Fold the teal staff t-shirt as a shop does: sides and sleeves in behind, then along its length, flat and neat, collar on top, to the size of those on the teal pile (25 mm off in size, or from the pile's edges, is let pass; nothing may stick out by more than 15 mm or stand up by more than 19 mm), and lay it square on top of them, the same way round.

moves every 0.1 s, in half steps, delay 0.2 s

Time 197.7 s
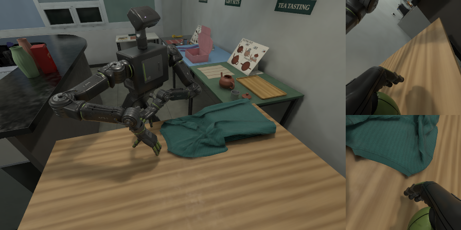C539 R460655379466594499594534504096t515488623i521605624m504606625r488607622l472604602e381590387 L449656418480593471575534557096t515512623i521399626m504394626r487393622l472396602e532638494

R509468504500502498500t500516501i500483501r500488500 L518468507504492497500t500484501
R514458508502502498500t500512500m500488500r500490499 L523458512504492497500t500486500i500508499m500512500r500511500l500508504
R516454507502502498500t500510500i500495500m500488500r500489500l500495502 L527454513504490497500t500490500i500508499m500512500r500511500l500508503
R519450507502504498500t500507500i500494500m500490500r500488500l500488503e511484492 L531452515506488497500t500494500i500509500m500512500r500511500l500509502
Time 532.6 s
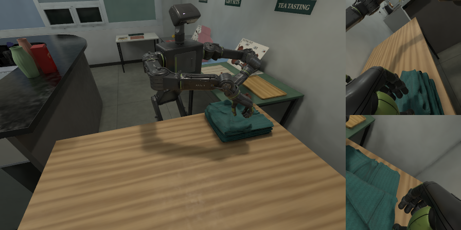C539 R578624408504600500600496504028t515525624i521568625m504568625r488569621l472571609e477578416 L584628465487599492585515550028t515475624i521432625m504432625r488431622l473429609e637598547

R438484493499504508500e455484496 L477476498506490491500
R440488493501504508500 L477478498504488491500
R442492492501504508500 L478482500504488491500
R448492493501504506500 L478484500505488493500
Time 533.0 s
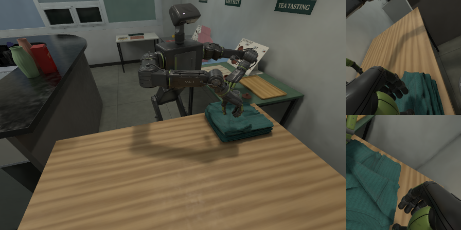C539 R564621406498600500600502501028t515525624i521568625m504568625r488569621l472571609e466573415 L581623464495600496581506558028t515475624i521432625m504432625r488431622l473429609e637596542

R454494494499504506500 L480488500505488495500
R463496497499504506500 L484490499503490495500
R478496500 L490494502
R492498501
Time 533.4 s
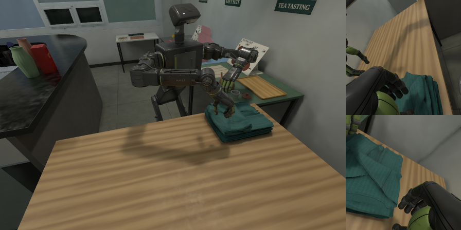C539 R554620404493600500600506497028t515525624i521568625m504568625r488569621l472571609e458572415 L577620464500600500576500565028t515475624i521432625m504432625r488431622l473429609e637594537

hold
L498498500
hold
hold
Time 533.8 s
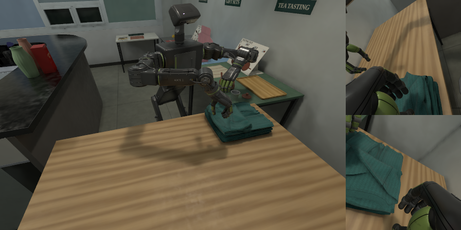C539 R553620404493600500600507497028t515525624i521568625m504568625r488569621l472571609e458572415 L576620464500600500576500565028t515475624i521432625m504432625r488431622l473429609e637594537

hold
L496496501
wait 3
R496498501 L496498501
R492498499 L494500501 B500500502
R488498500500502500500 L492500499502502500500 B501500505
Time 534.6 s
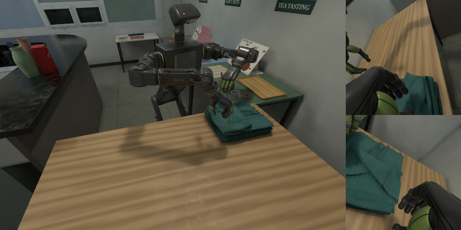C539 R553620404493600500600507497028t515525624i521568625m504568625r488569621l472571609e458572415 L576620464500600500576500565028t515475624i521432625m504432625r488431622l473429609e637594536

R484498499500504500500 L489498496502504500500 B502500508
R481498497500504500500 L489498494500504500500 B502500510
R477498496500504500500 L486498492500504500500 B502501511
R471496497500504500500e474494503 L482498493500506500500 B502501513
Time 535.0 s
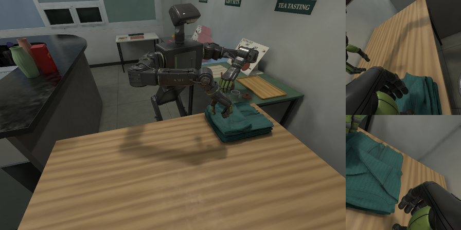C539 R553620404493600500600507497028t515525624i521568625m504568625r488569621l472571609e458572414 L576620464500600500576500565028t515475624i521432625m504432625r488431622l473429609e637594536

R467496498500506500500e472494503 L482498493500506500500 B502501516
R467498496500508500500e468496504 L480498491500506500500 B503500518
R462498495500508500500 L477498488500508500500 B504500519
R460498493500508500500 L477498486498508500500 B504501520
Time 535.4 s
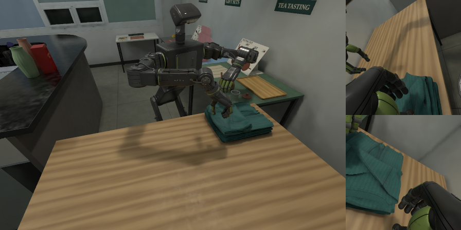C539 R553620404493600500600507497028t515525624i521568625m504568625r488569621l472571609e457571411 L576620464500600501576500565028t515475624i521432625m504432625r488431622l473429609e636595536

R458500493500508500500 L475498486498508498500 B504501521
R459498495500508500500 L476498488500508498500 B504501522
R456496494500508500500 L473498487500508500500 B504501523
R454498494500508500500 L473498487500508500500 B503501523
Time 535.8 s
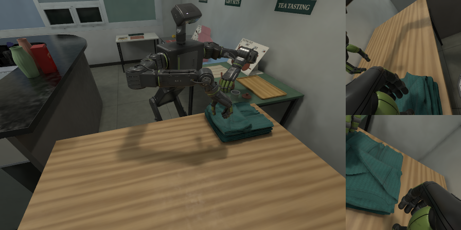C539 R553620404493600500600507497028t515525624i521568625m504568625r488569621l472571609e457572408 L576620464500600500576500565028t515475624i521432625m504432625r488431622l473429609e636596536

R454498494500510500500 L475498486500510500500 B504501523
R454498494500510500500 L476498488500510500500 B504501523
R458498493500508500500 L476498488500508500500 B504500522
R460498495500508502500 L475498486500508500500 B504500521
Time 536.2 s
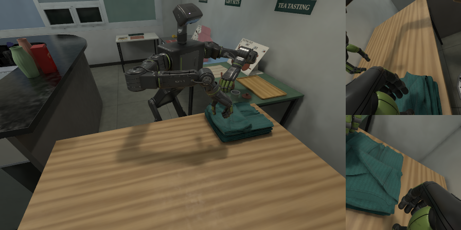C539 R553620404494600500600506498028t515525624i521568625m504568625r488569621l472571609e457573404 L576620464500600500576500565028t515475624i521432625m504432625r488431622l473429609e635596537

R459496495500508500500e465494510 L476498488500508500500 B504501521
R462498495500508500500e463498511 L478498490498508500500e493496475 B503501520
R467498498500506500500 L480498491498508500500 B503501518
R469498497500506500500 L482498491500506500500 B503501517
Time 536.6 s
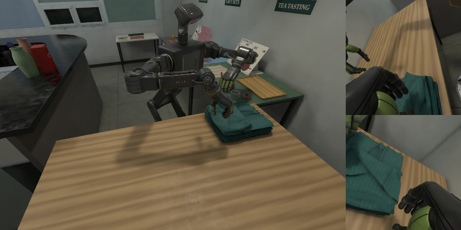C539 R554620404494600500600506498028t515525624i521568625m504568625r488569621l472571609e457573402 L576620464500600501576499566028t515475624i521432625m504432625r488431622l473429609e634596538

R471498497500506500500 L484498493500504500500 B503500515
R475498496500504500500 L489498494500504500500 B502500513
R479498498500504500500 L487498494500504500500 B502500511
R484498501 L489498496500504500500 B501501509
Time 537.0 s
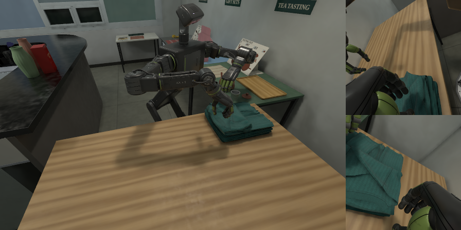C539 R554620404494600500600506498028t515525624i521568625m504568625r488569621l472571609e457574400 L577620465500600500575500566028t515475624i521432625m504432625r488431622l473429609e634596538

R488496502500502502500 L494498499 B501500506
R494496501 B501500503
L498498502
R498500502
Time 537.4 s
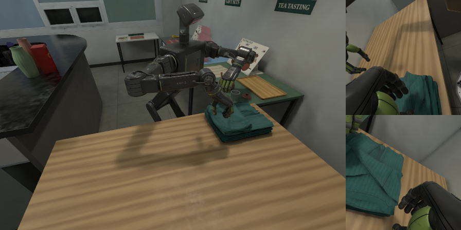C539 R554620404493600500600507499028t515525624i521568625m504568625r488569621l472571609e458575399 L577620465500600500575500566028t515475624i521432625m504432625r488431622l473429609e634596539

hold
hold
hold
R498504500499498496500 L489500498502502498500
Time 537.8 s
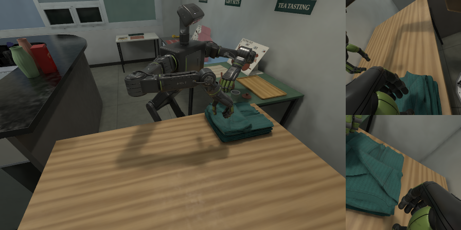C539 R554620404493600500600507499028t515525624i521568625m504568625r488569621l472571609e458575399 L577620464500600500575500566028t515475624i521432625m504432625r488431622l473429609e634596539

R495510497499494492500 L476502490503502495500
R495514495500492488500 L467502486505504493500
R495516493500492486500 L463502484505504493500
R495520493500492486500 L461506485507504493500
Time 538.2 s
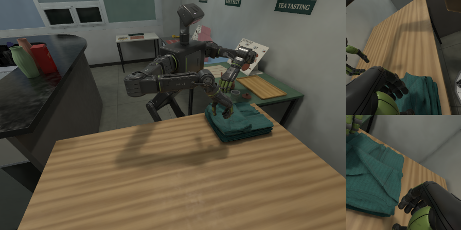C539 R554622404497600500600503502028t515525624i521568625m504568625r488569621l472571609e455577400 L573620463502600502576497565028t515475624i521432625m504432625r488431622l473429609e632595532

R495520495501490484500 L459508485506506491500
R497522494501490482500 L456510483506508489500
R497524494501492482500 L454510484508506488500
R499524496501490482500 L455512486508506488500
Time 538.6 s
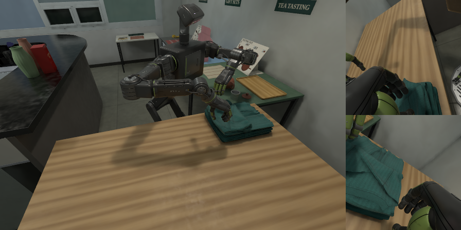C539 R553626402509600501599491509028t515525624i521568625m504568625r488569621l472571609e449581402 L565622459509599507578488561028t515475624i521432625m504432625r488431622l473429609e628593520

R499524496503490481500 L455514486508508488500
R501524496503492483500 L457516487508508486500
R501522496501494484500 L459518489508508486500
R502520498501494484500 L464518490508508488500
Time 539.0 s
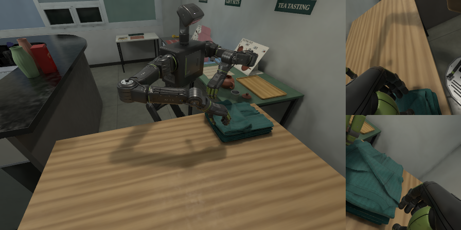C539 R554632400523597504596477515028t515525624i521568625m504568625r488569621l472571609e446585403 L555625455519597513580477556028t515475624i521432625m504432625r488431622l473429609e621590507

R502520498503494485500 L468516492506508489500
R504518499502494487500 L472514493506506489500
R504512499500496490500 L477512496504504491500
R502506502 L488508500
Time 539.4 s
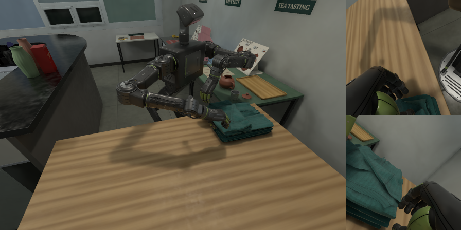C539 R555637399533594507592466519028t515525624i521568625m504568625r488569621l472571609e445588404 L548630453529594518580466549028t515475624i521432625m504432625r488431622l473429609e613588498

R501500504 L496500503
R501496504500500500500 L501498504500500500500
hold
hold
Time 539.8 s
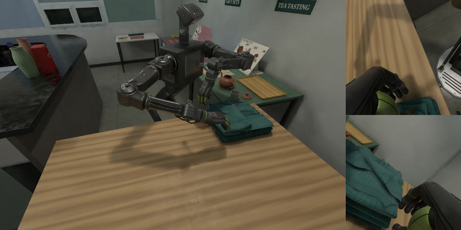C539 R555639399537593508591463520028t515525624i521568625m504568625r488569621l472571609e445589404 L545631452532593519580463547028t515475624i521432625m504432625r488431622l473429609e611588496

hold
hold
R501498506
R503498506 L503498504
hold
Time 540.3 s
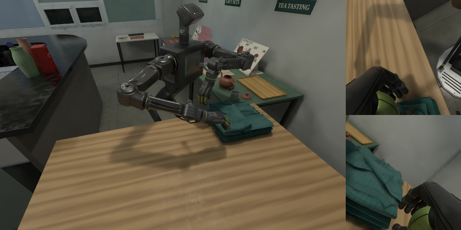C539 R555639399537593508591463520028t515525624i521568625m504568625r488569621l472571609e444589404 L545631452533593519580462547028t515475624i521432625m504432625r488431622l473429609e611588496

hold
R501496504
hold
R503498504t500488500i500512500m500512500r500512500l501509500 L501500504500502500500t500512500i500487500m500487500r500489500l500487500
R505498505t500484500i500516500m500515500l500516500 L503502506t500517500i500483500m500485500r500488500l500483500
R509500504500500498500m500513500r500512500 L505506505500504500500t500514500m500486500r500488500
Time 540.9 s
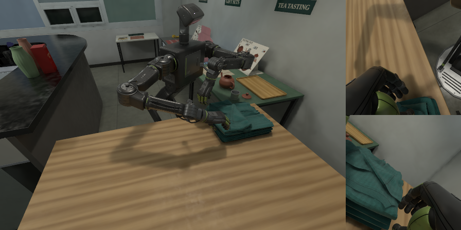C539 R556639399537593508590463520029t515525624i521569625m504569625r488570622l472571609e445589404 L546631452533593519580462547029t515475624i521431625m504431626r488431622l473428609e611588496

R515500505r500507500 L507510507500506498500r500492500
R521502506502500498500 L508514509502506498500
R526502508 L510516508502508498500
R526502508499500496500 L510516508502508498500
